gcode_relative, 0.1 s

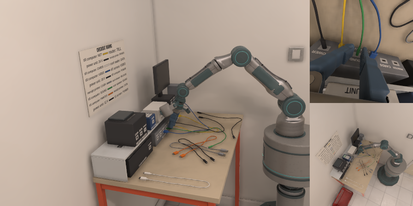R 695 226 881, 34 9 -93, -11 99 5, 20. Base. Camera -48 1744 1594, 46 -83 -31, -88 -46 -8

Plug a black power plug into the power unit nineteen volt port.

G91 G1 X-0.5 Y-3.3 Z14.6 A0.3 B0.3 C0.0 S34.4
